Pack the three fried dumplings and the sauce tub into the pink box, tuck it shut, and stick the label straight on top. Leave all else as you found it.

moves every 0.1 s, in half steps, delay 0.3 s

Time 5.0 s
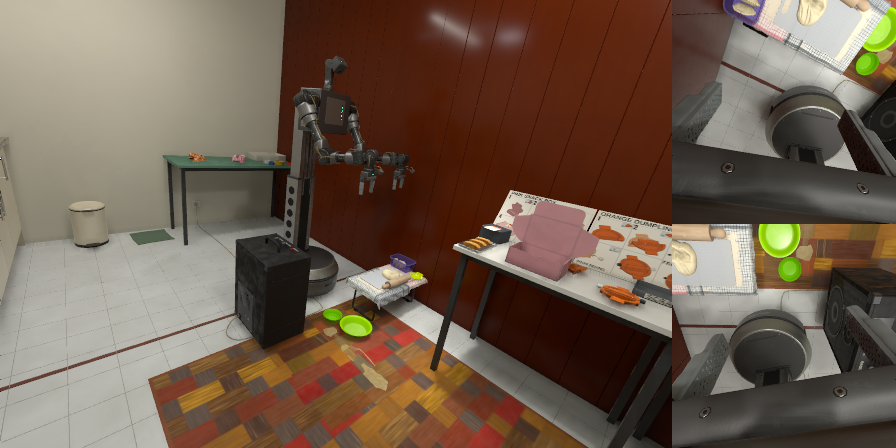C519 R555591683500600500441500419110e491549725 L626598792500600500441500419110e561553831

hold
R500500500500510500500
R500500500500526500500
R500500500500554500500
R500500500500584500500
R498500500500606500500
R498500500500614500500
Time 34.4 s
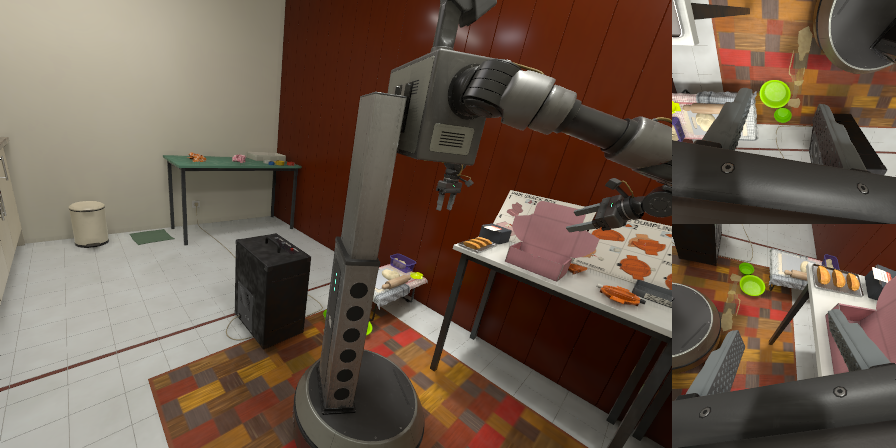C519 R707551484464555575559452564080e677496404 L640578582500600500413500451059e627496639

B568501513
B565501512
B562501511
B558501511
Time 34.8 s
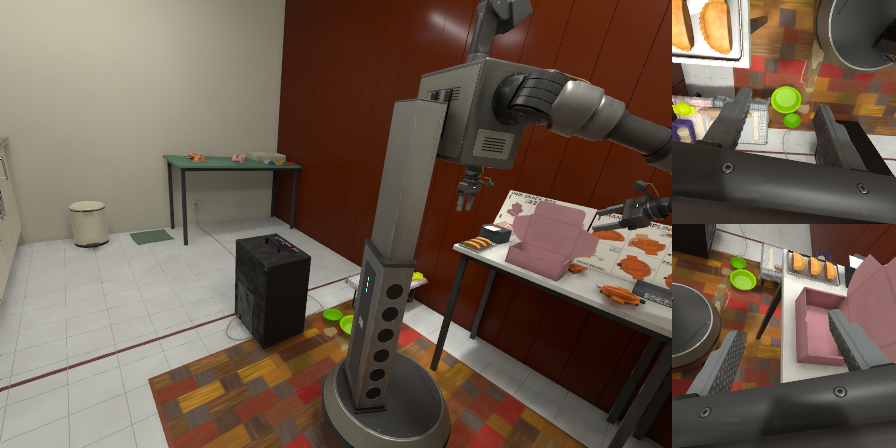C519 R733552494461555574557452566080e703495412 L663578590500600500415500447059e645496645

B553500510
B547500508
B541500508
B535500508
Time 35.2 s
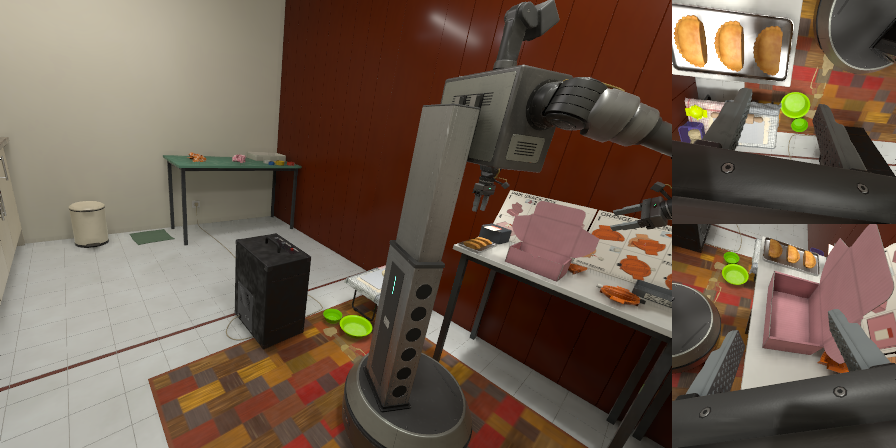C519 R758551505458555572555452568080e732495422 L684578598500600500417500444059e665496652

B527500506
B520500504
B513500503
hold
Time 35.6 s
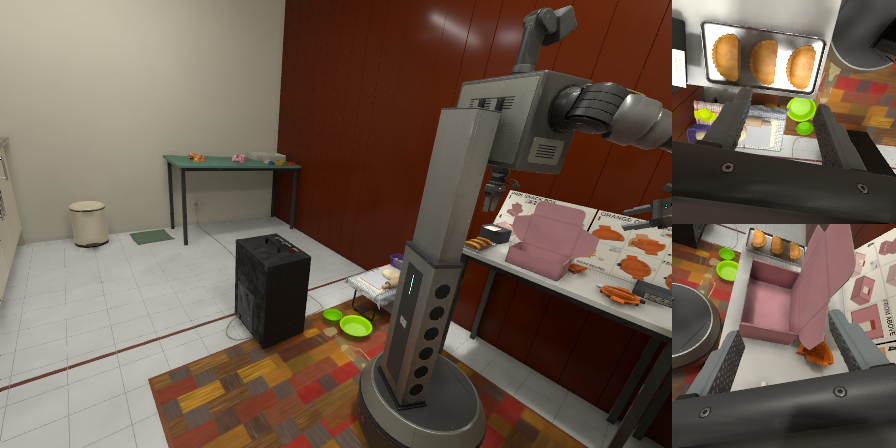C519 R776552512457555571553452569080e753495430 L700578604500600500418500443059e681496658

hold
hold
hold
hold
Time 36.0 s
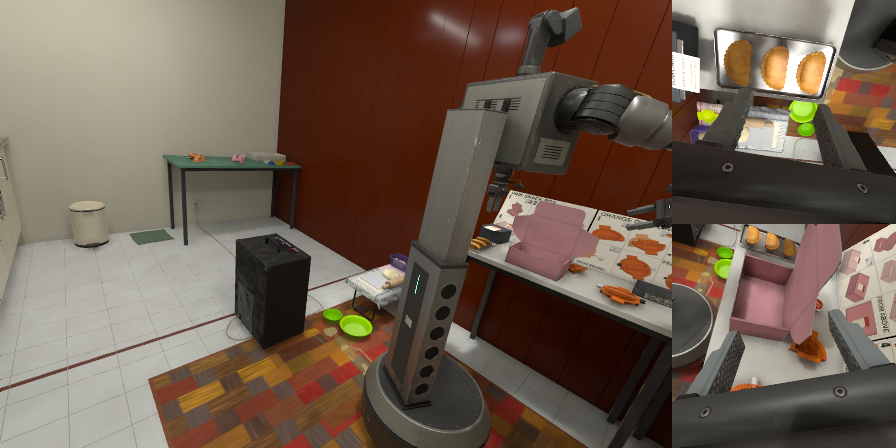C519 R779552513456555571553452570080e757495431 L703578605500600500418500443059e684496659

hold
hold
hold
hold
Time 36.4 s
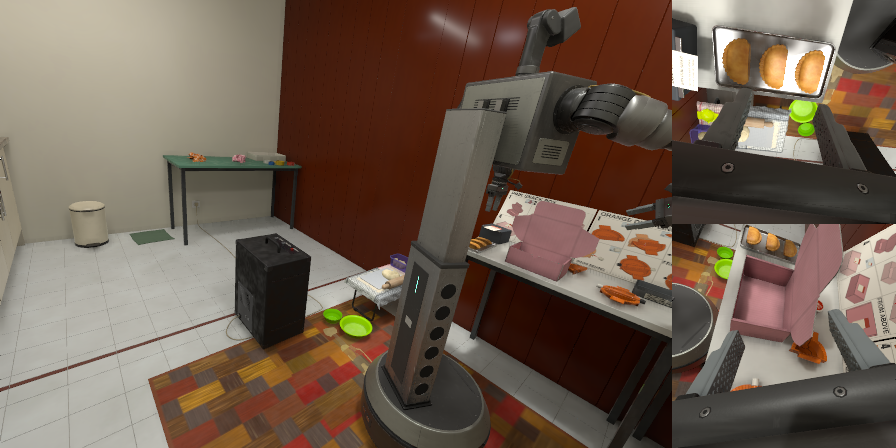C519 R778551513457555571553452570080e757496431 L702578605500600500418500442059e684496659

hold
R500510500e500508500 L500512500e500506500
R500526500e500522500 L500526500e500522500
R500544500e500536500 L500542500e500536500
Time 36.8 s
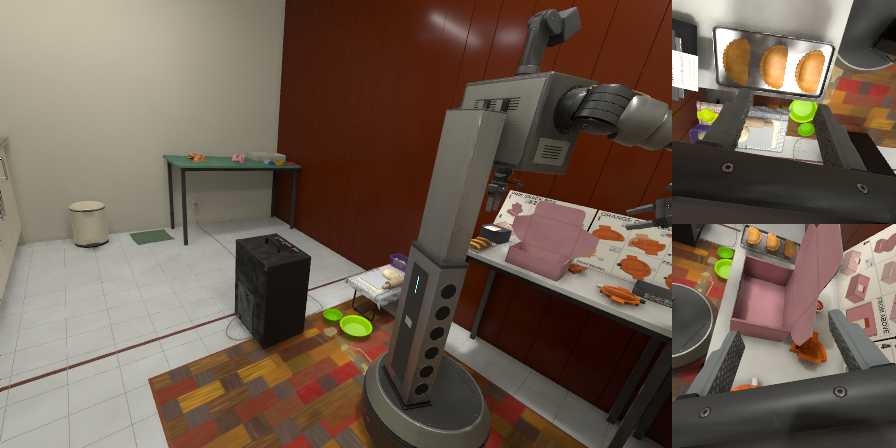C519 R778551513456555571553452570080e757496431 L702578604500600500418500442059e684496659

R500556500e500544502 L500554500e498546500
R500550500e500542502 L500552500e500544500
R500544500e500540500 L500546500e500540500
R500540500e501538498 L500538500e502536501
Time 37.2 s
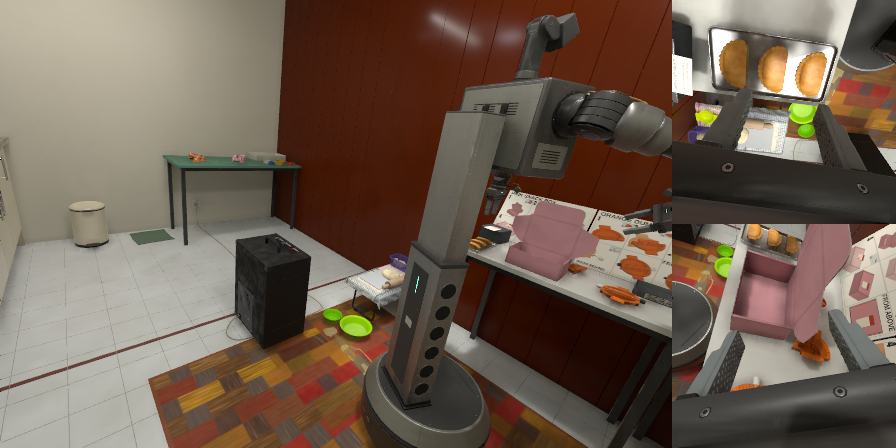C519 R778559513456555571553452570080e757502431 L702585605500600500418500442059e684503659

R500546500e500542498 L500544500e500542502
R500546500e500544498 L500546500e500542502
R502544500e500542498 L500546500e500542500
R500536500e501538496 L500536500e502534501
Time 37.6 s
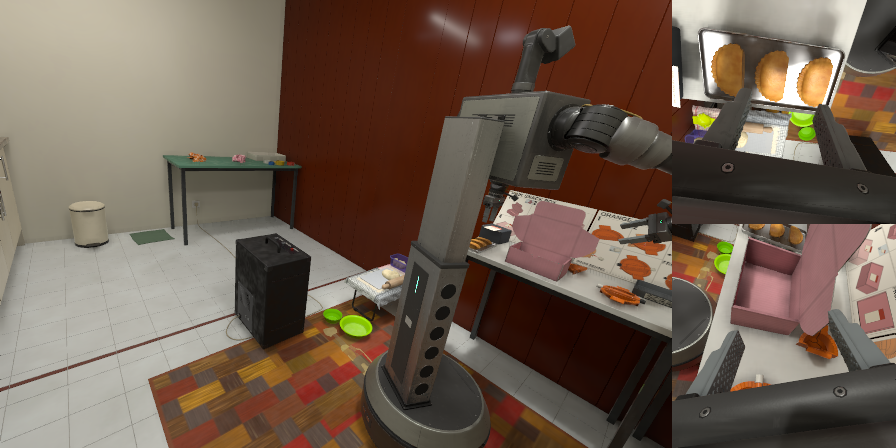C519 R778568514456555571553452570080e757511432 L702594604500600500418500442059e683512659

R500522500e501526496 L500524500e504522501
hold
hold
hold
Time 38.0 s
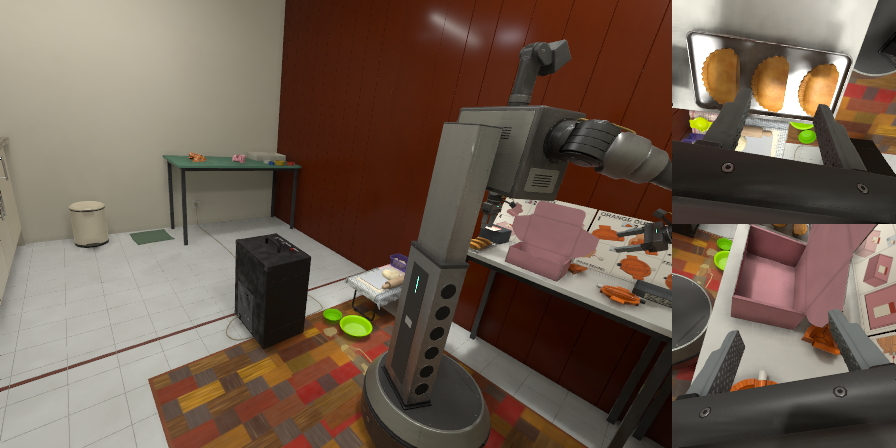C519 R778574514456555571553452570080e757517431 L702601604500600500418500442059e684519659

hold
R500504500
L498504499
L487508497500498500500e502494500
L473516492500496500500e506492499
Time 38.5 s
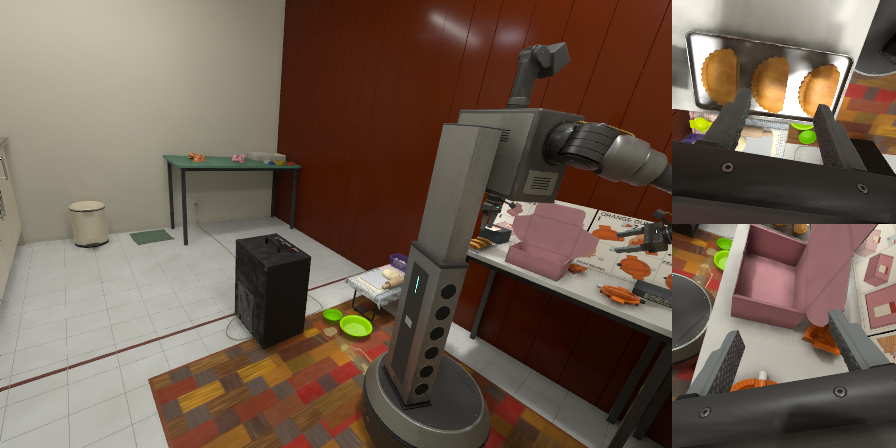C519 R779575514456555571553452570080e757519431 L702601605500600500418500442059e684520659

L453528484500490500500e509496496
L438542482500488500500e512504489
L447554484500490500500e510510489
L467558489500494500500e508514490
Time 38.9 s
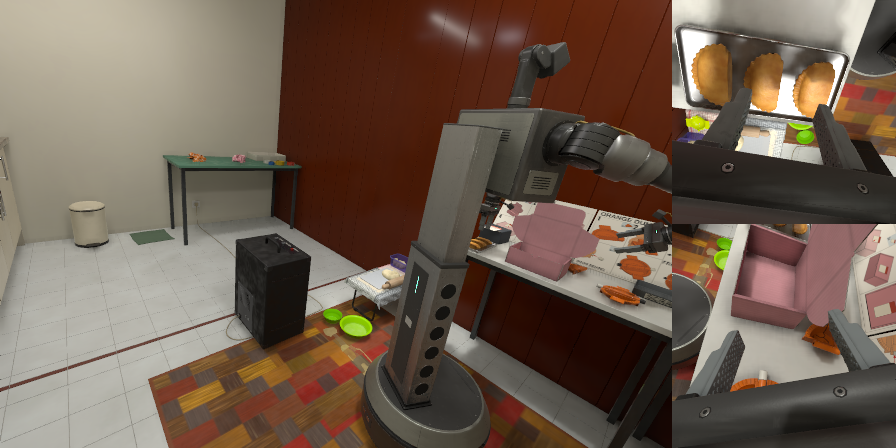C519 R778575514456555571553452570080e757519431 L697604603500600500420500440059e685519659

L485550497e501514494
L496534499
L500518500
L498506500
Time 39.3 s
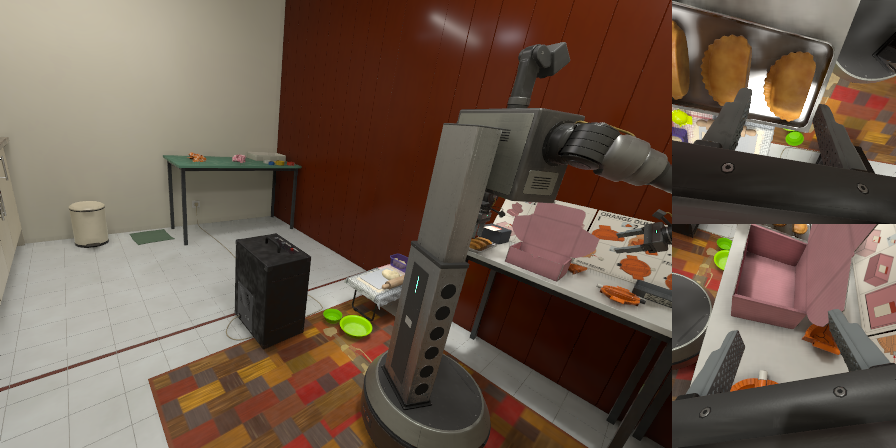C519 R778575513457555571553452570080e757519431 L689613600500600500423500436059e686522657

hold
hold
hold
hold
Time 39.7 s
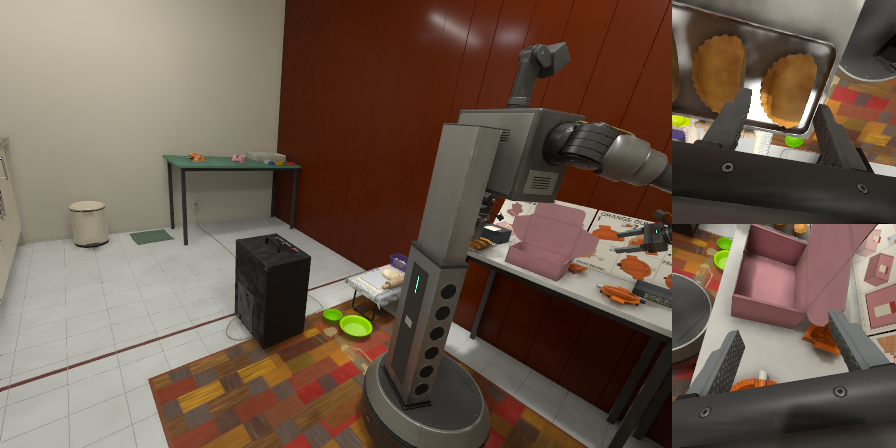C519 R778575513456555571553452570080e757519431 L689616600500600500423500436059e686524657

hold
L502504500
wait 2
L500504498
L498512499
L496522499
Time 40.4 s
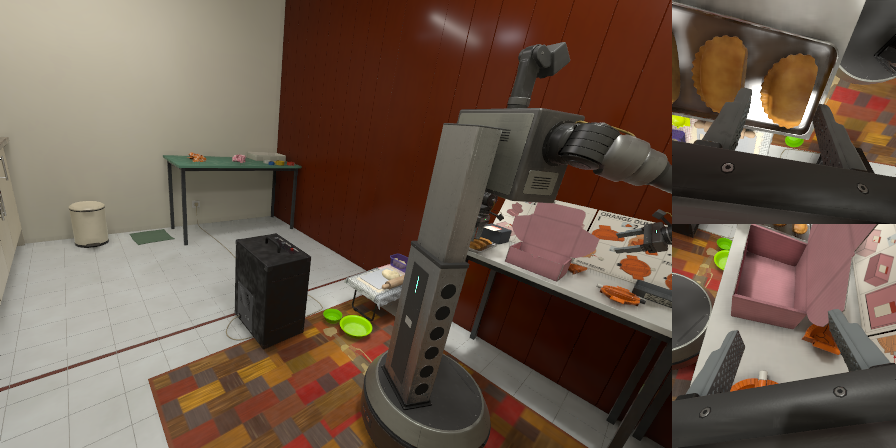C519 R778575513456555571553452570080e757519431 L689616600500600500423500436059e686524657

L496538499
L498548499498500500497
L498544500
L500530500
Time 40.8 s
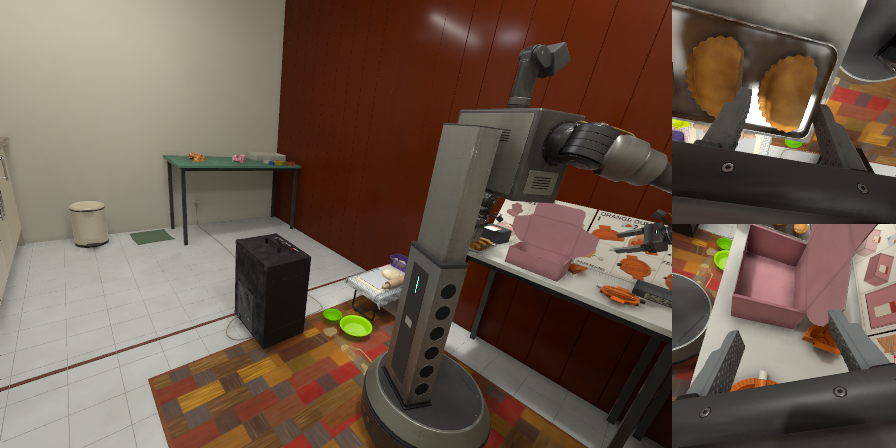C519 R779575513456555571553452570080e757519431 L689620600500600500423500436059e684527656

L500516500500500498497
hold
L500502500502500500497
L500502500
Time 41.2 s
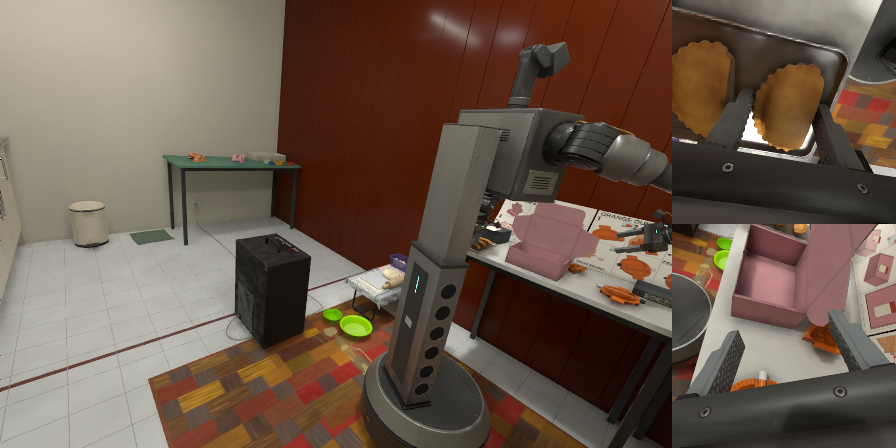C519 R778575514457555571553452570080e757519431 L689627600499600499423499436053e682530656

L502502500500500500497
hold
hold
hold
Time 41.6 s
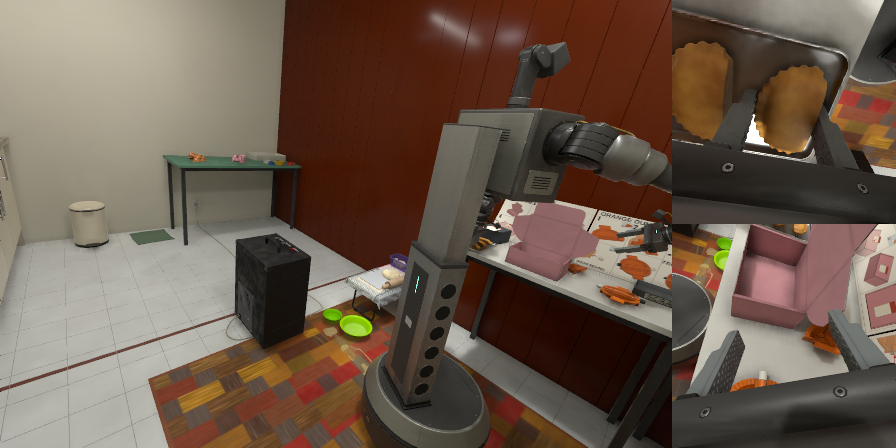C519 R779575513456555571553452570080e757519431 L689627600500600500423500436049e682531656

hold
L500502500500500500497
L500502500500500500496
hold
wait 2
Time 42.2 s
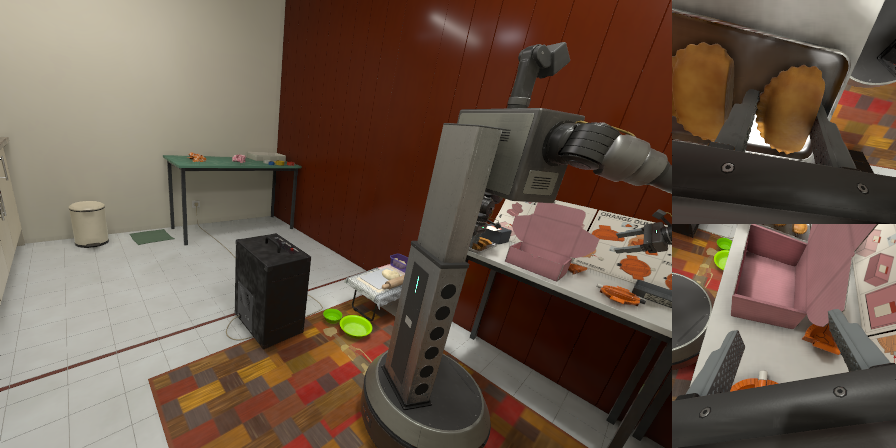C519 R779575513456555571553452570080e757519431 L689627600500600500423500436046e682531656

L500490500
L500476500
L507456496
L516442490501500498500
L543436475505500495500e574452466
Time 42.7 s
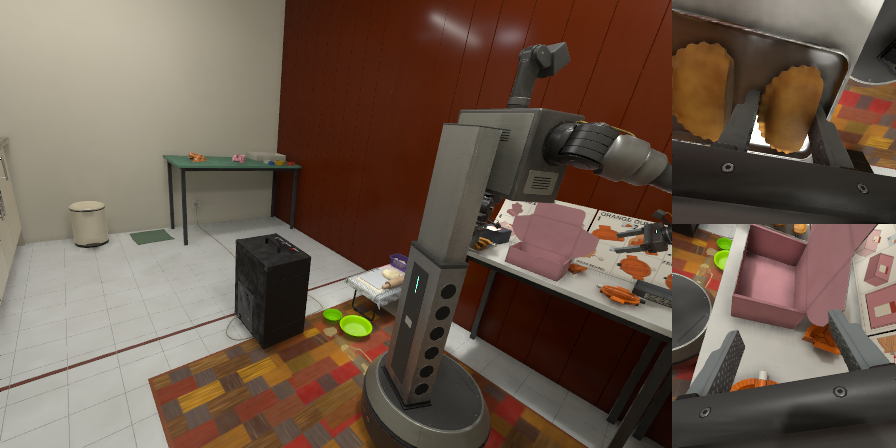C519 R779575514456555571553452570080e757519431 L689626600500600500423500436044e682530656

L567442461506500492500e606434436
L585446451508500492500e616428419
L586450449510500491500e608422410
L586452449510500489500e591428408
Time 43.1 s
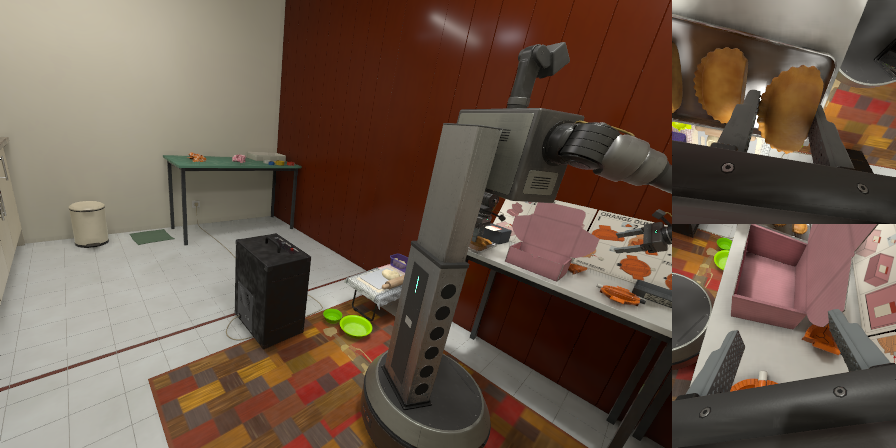C519 R778575514457555571553452570080e757519431 L694614597503600501423503436044e696520650

L586454449508500490500e575426408
L585462443506500492500e565428410
L588466440506500492500e552442409
L588472438508500492500e543460414
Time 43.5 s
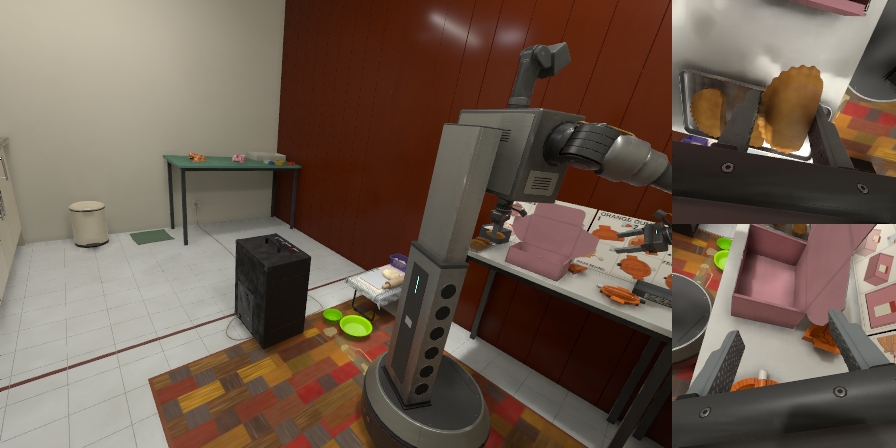C519 R779575513456555571553452570080e757519431 L712603587509599508424512436044e715506633

L586478438506500490500e533472424
L570498450506500490500
L549520466504500493500
L523536482505500495500
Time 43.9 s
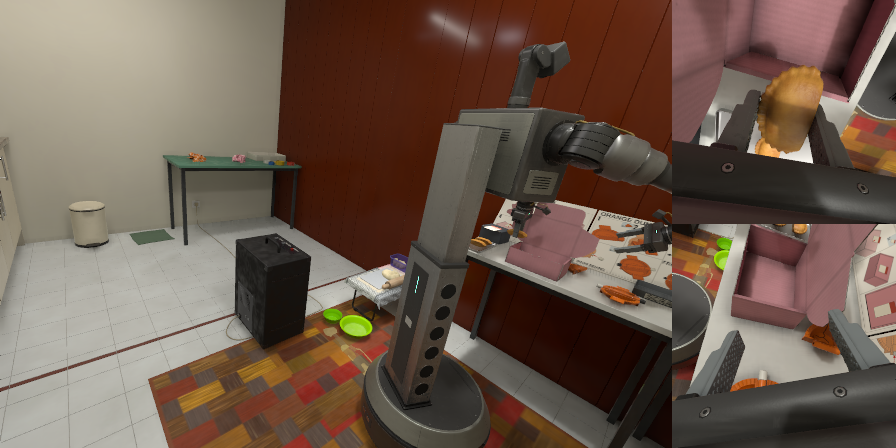C519 R779575513456555571553452570080e757519431 L730596575515598513425520437044e725497615

L507536494503500495500
L500524500
hold
hold
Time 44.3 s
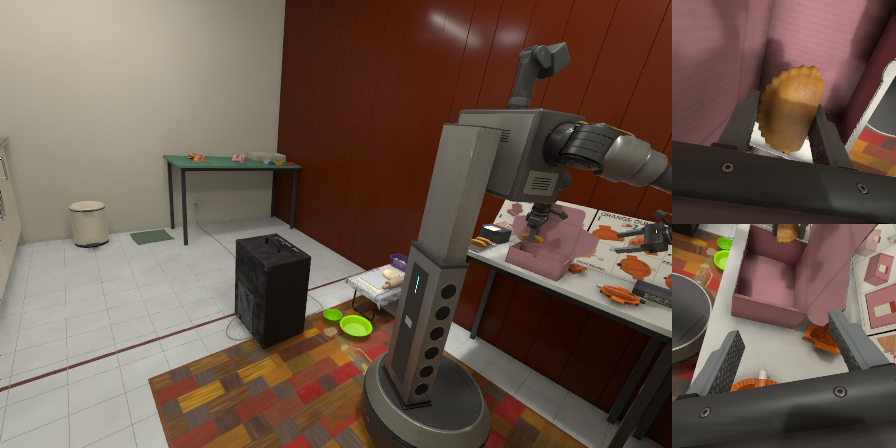C519 R779575513457555571553452570080e757519431 L739600568519597517426525438044e727501607

hold
hold
L502512501
L505526505
L508548508
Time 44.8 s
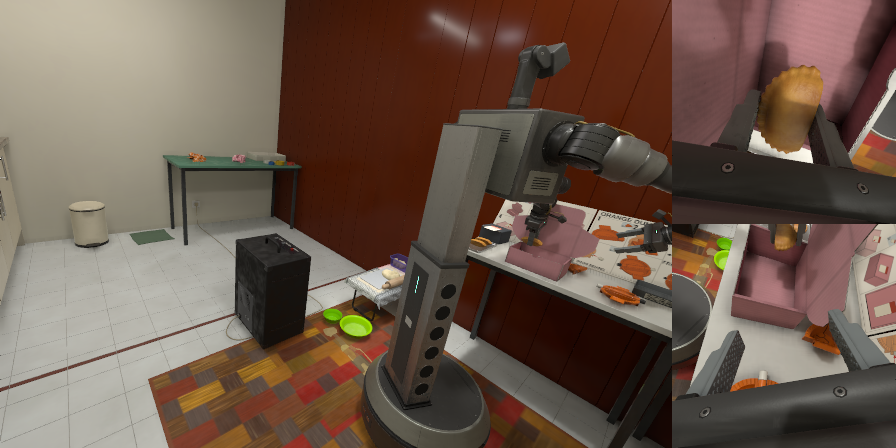C519 R778575513456555571553452570080e757519431 L739602568520597517426526438044e727502607

L513566511
L516578515
L516578515e490548500
L513564511e492536500
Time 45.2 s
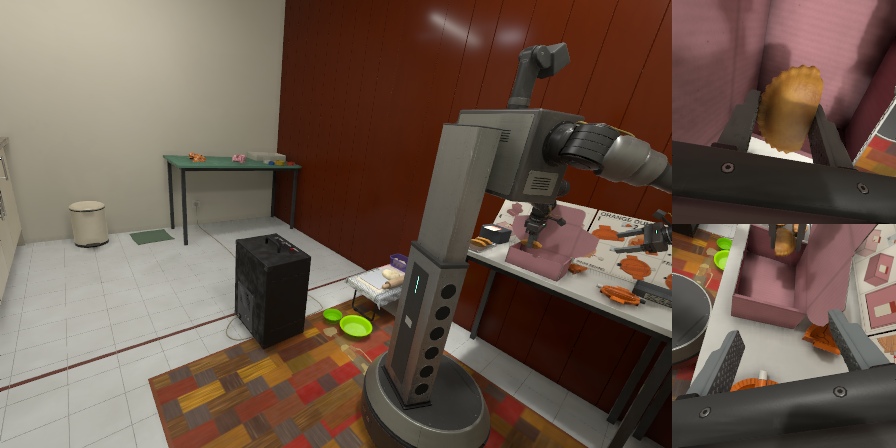C519 R778575513457555571553452570080e757519431 L741608569520597517426526438044e726509608

L508542506e495522497
L503524503
L502514501500500498510
hold
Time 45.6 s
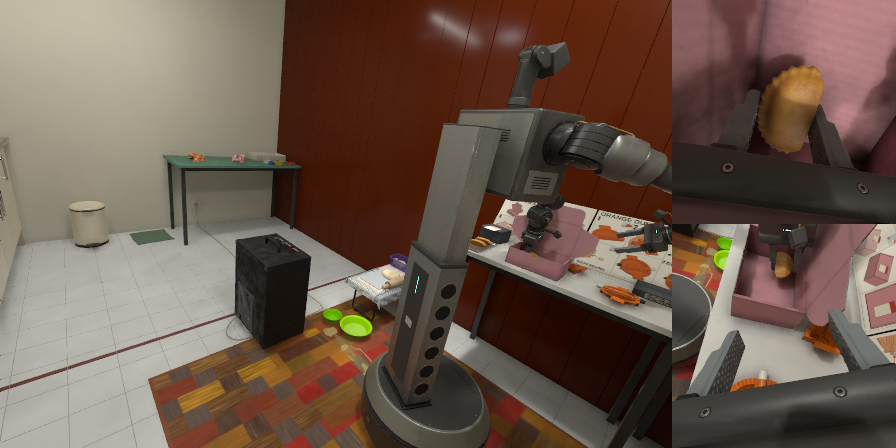C519 R779575514457555571553452570080e757519431 L744622572520597517426526438044e724517608

hold
L500502500
hold
hold
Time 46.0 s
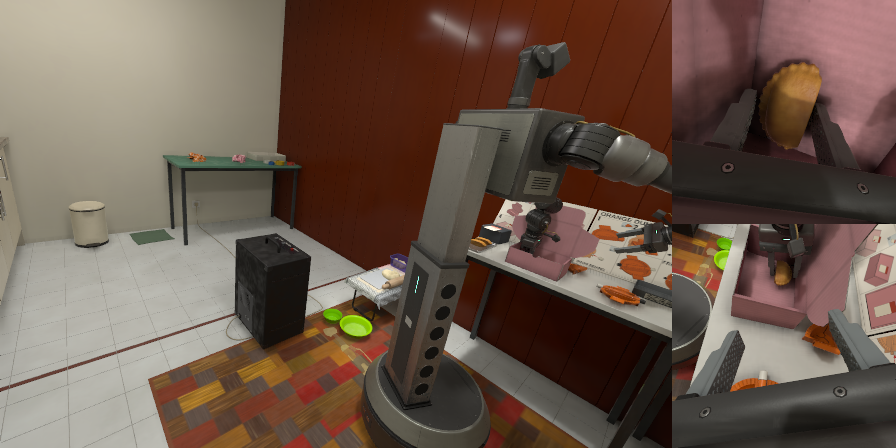C519 R779575513456555571553452570080e757519431 L744625573520596517426526438054e724518608

L498488499
L497468497
L495438495500500502500
L490416494
L482410500499500502500e508426515
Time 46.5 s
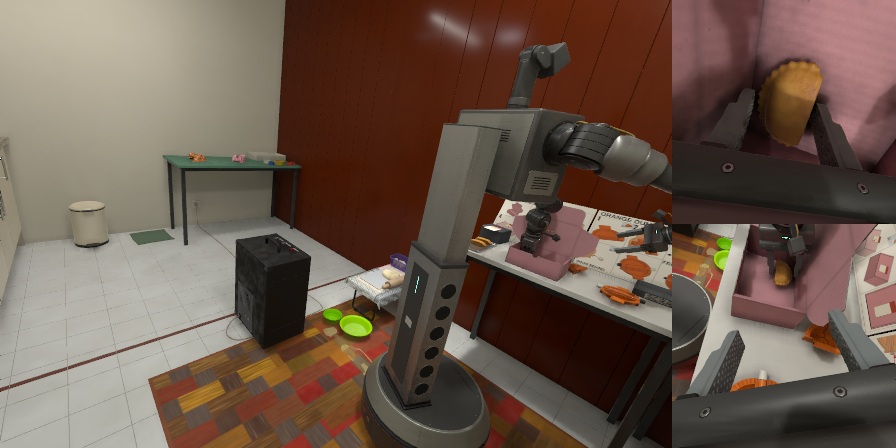C519 R779575513456555571553452570080e757519431 L744622572520596517426526438054e724516608

L470418511499500502505
L445446538496500507500
L423480564493502512500
L408498581491502514500
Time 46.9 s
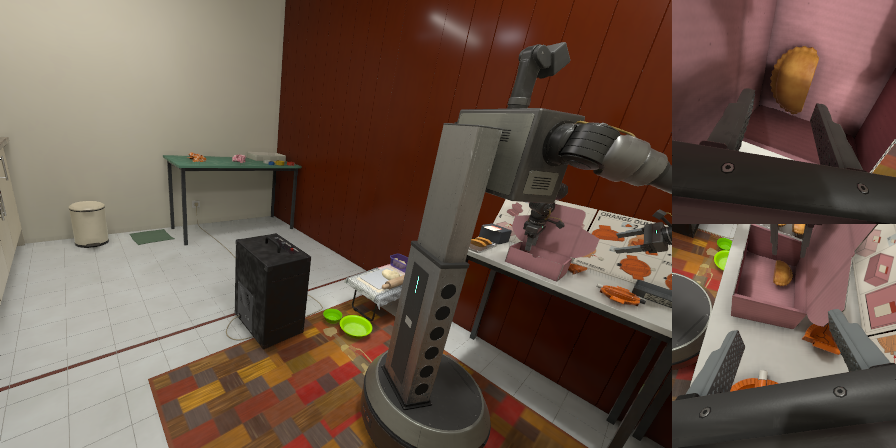C519 R779575513456555571553452570080e757519431 L740604572519597516426525438055e725503611

L405502584491502513500
L406506582489502513500e430498611
L412510581489502515500e420498612
L422522588491502514500e406506613
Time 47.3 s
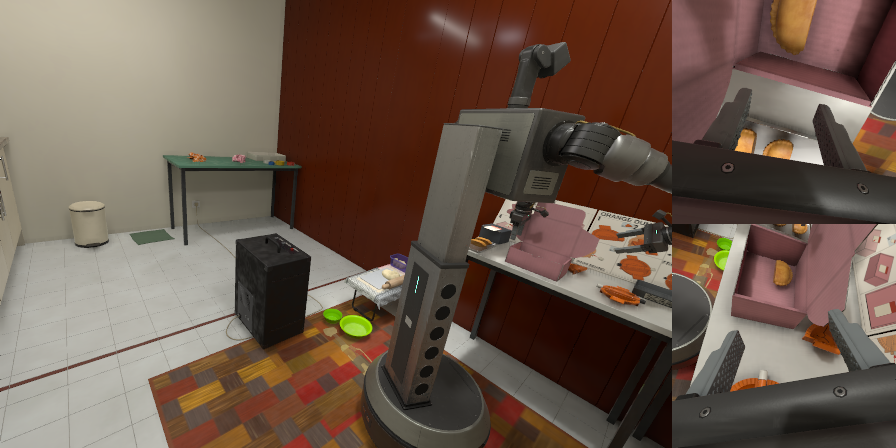C519 R779575514456555571553452570080e757519431 L723601587512599510423516438059e716501631

L433536590491500513500e397514603
L450552576492500510500e409528577
L468560555494502508500e426544551
L484556528e451550526
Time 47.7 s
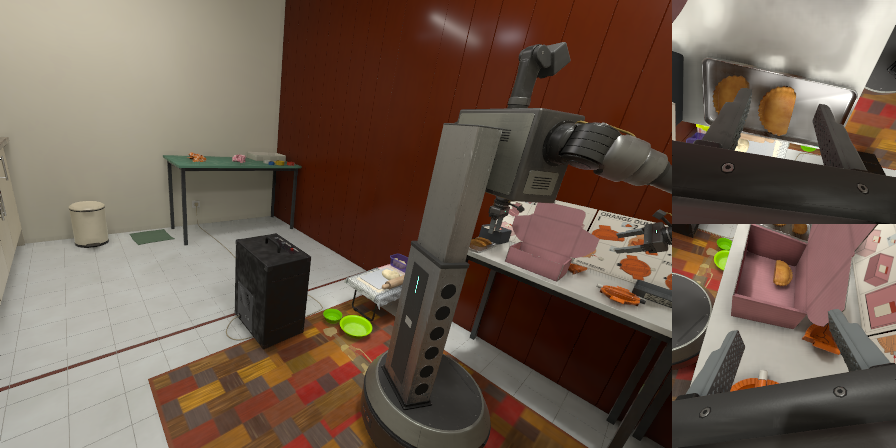C519 R778575513456555571553452570080e757519431 L707605604503600503422504438059e698503653

L494540510
L500522500
hold
hold
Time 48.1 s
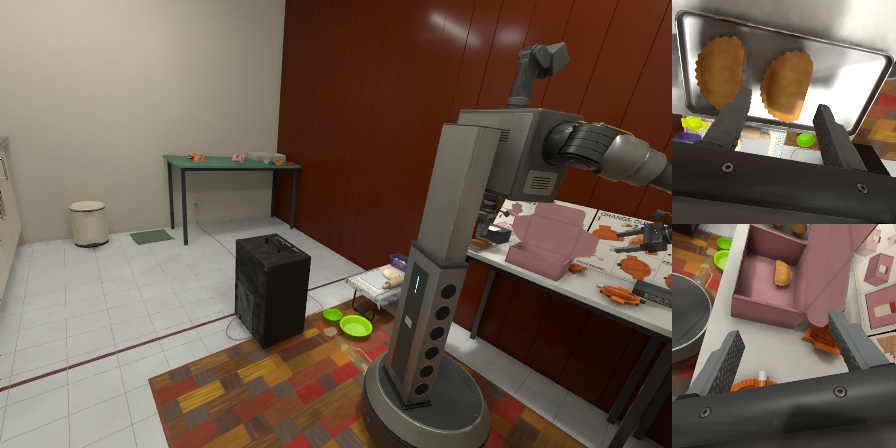C519 R778575514457555571553452570080e757519431 L702615611499600500421499438059e687512660

hold
L500508500
L500514500500498500500
L498526500500496500500
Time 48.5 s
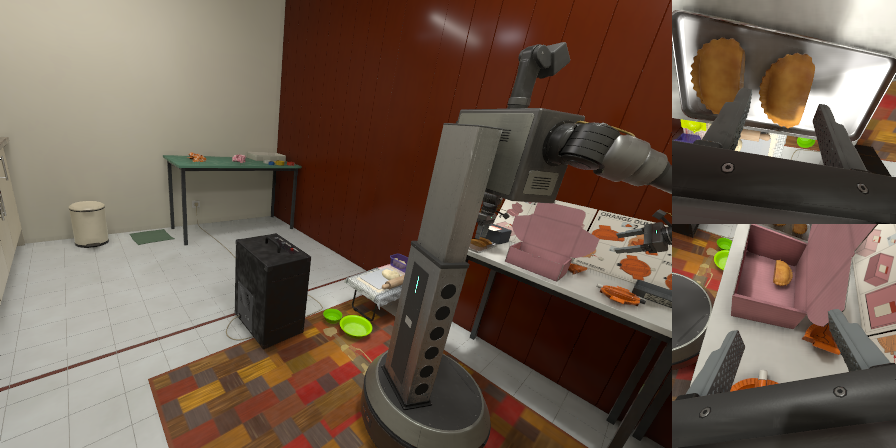C519 R779575513456555571553452570080e757519431 L702616611499600500421499438059e687513660

L498534500
L498540500500496498500
L500540500500496498497
L500530500
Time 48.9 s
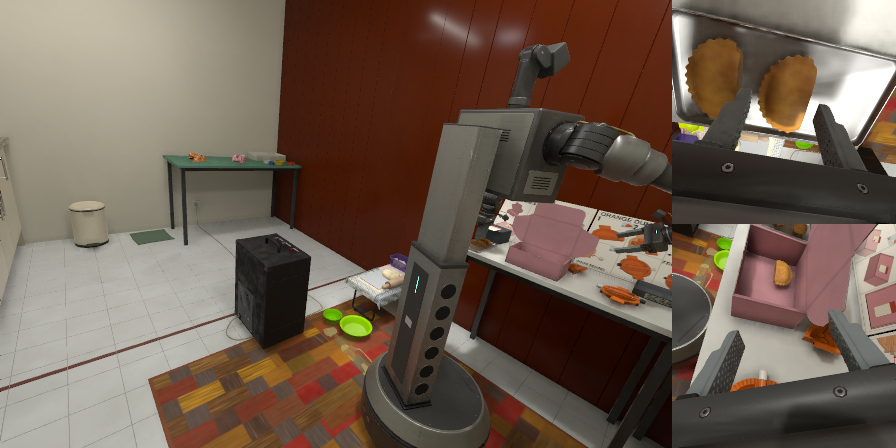C519 R779575513456555571553452570080e757519431 L702619611499600500422499437059e686514659

L500520500
L500510500500500500497
hold
L500502500500498500497
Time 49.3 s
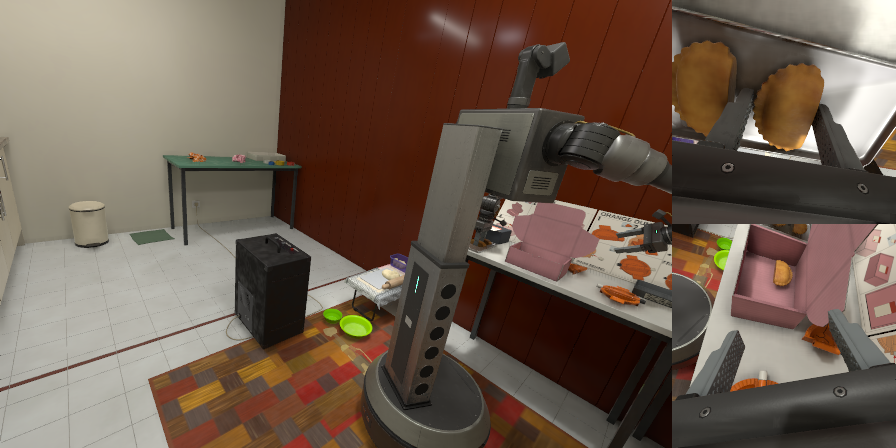C519 R778575514456555571553452570080e757519431 L702626611500600500423500436056e686519658

hold
L500502500500500500497
hold
hold
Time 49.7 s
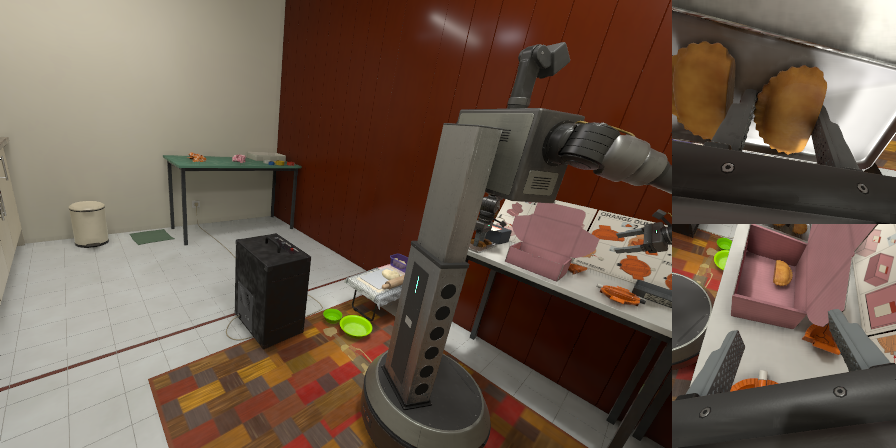C519 R779575513456555571553452570080e757519431 L702627611500600500424500435050e686520658

hold
hold
L500502500500500500497
L500502500500500500496
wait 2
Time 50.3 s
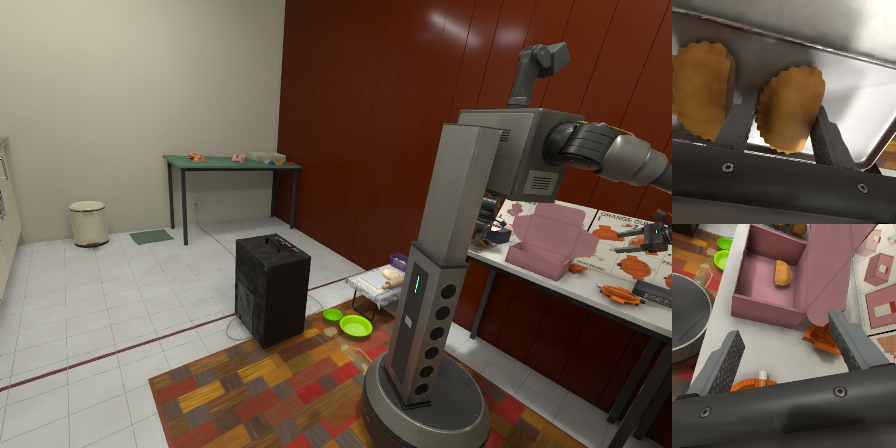C519 R779575513456555571553452570080e757519431 L702627611500600500424500435047e686520658

L500490500
L500476498
L504454491501500498500e513464503
L508438480
L522434456503500497500
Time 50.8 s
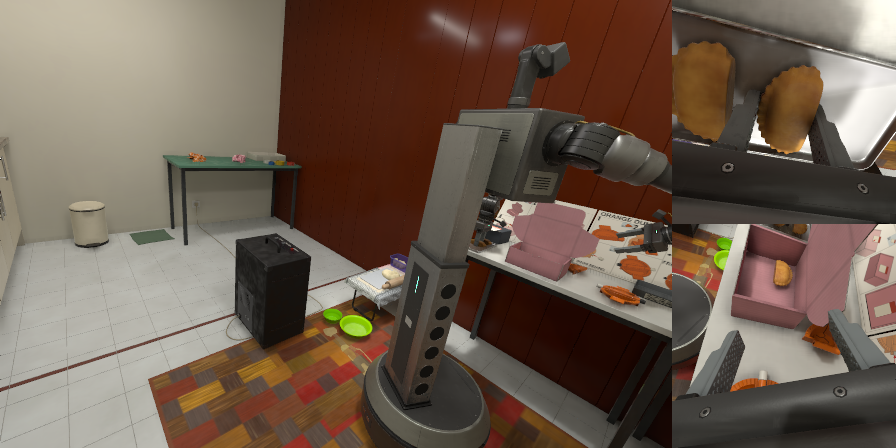C519 R779575514456555571553452570080e757519431 L702625611500600500424500435045e686519659

L533440431505500495500
L542446416507500494500
L547448411507500494500e599466407
L551456412506500492500e593464400
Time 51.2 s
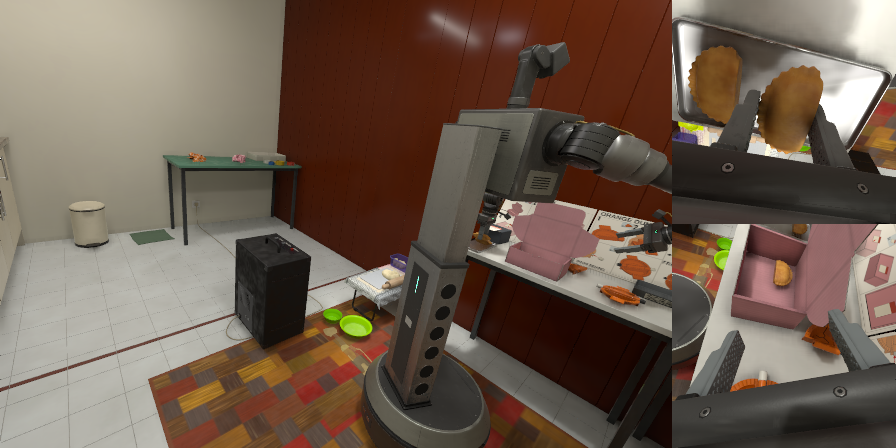C519 R778575514457555571553452570080e757519431 L705613605502600501424502435044e695512654

L556466415506500492500e582468394
L565480419506500492500
L576492420506500492500e562472389
L580502423506502492500e554468389
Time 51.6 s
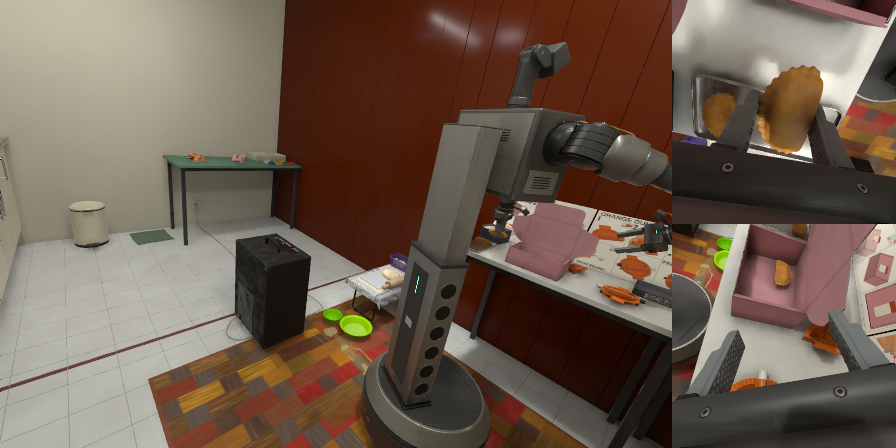C519 R779575513456555571553452570080e757519431 L714604590507600505424509435044e710507640

L586502422508502492500
L586502422506500492500
L582502423506500490500
L579502428506500490500
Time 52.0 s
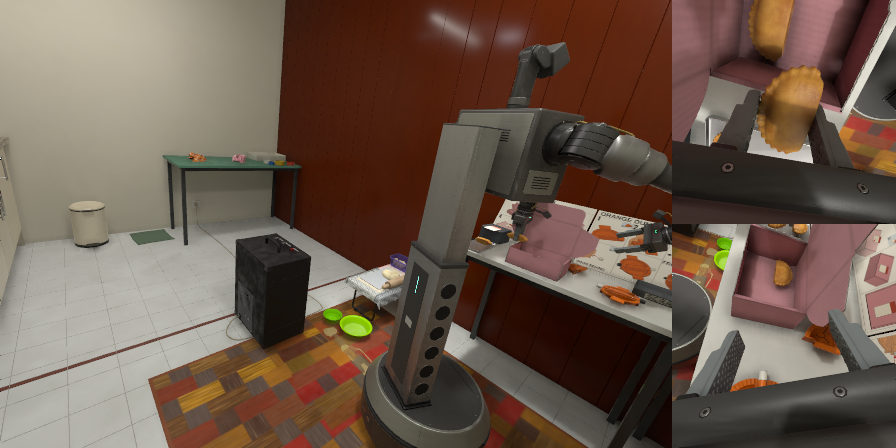C519 R779575514456555571553452570080e757519431 L731601572513599511425517437044e725501613

L574504433506500492500
L555504448503500495500
L535502467501500496500
L517502486
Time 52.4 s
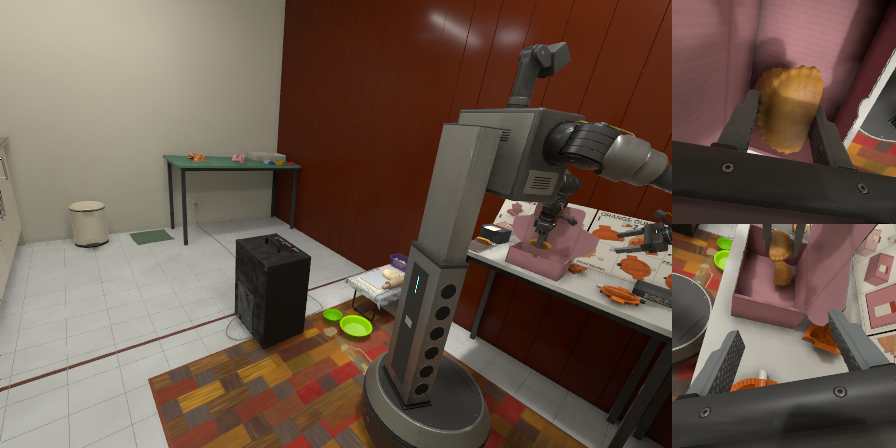C519 R778575514456555571553452570080e757519431 L748601556518597516426524437044e729502594

hold
hold
hold
hold
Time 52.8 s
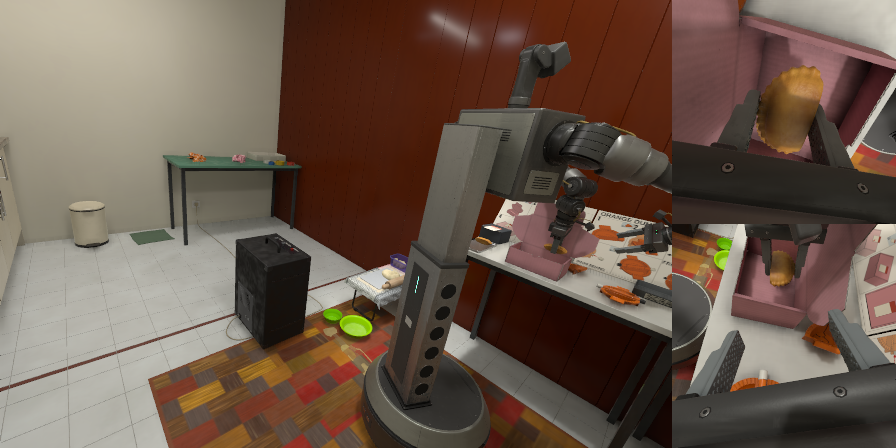C519 R779575513456555571553452570080e757519431 L754602550519597517426526438044e730503589

L502512501
L505524505e500508498
L509548510e498524492
L513566513500502500500
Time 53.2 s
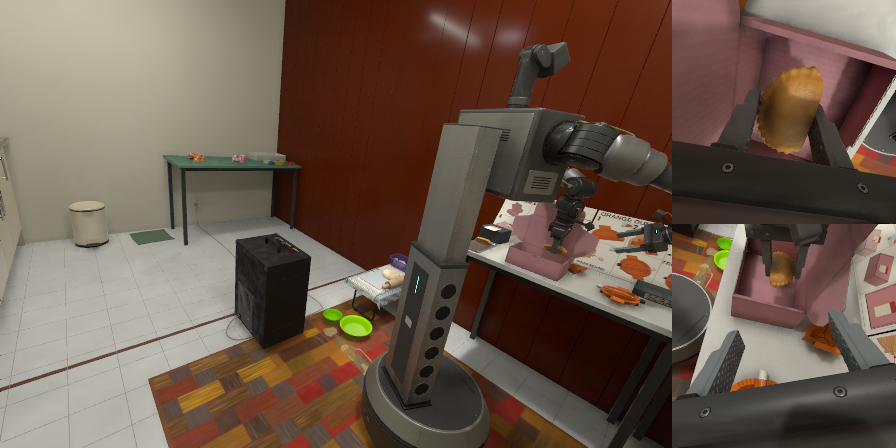C519 R779575513456555571553452570080e757519431 L754602550520597517426526438044e730503589

L515578513
L516580515
L513564511
L508544508
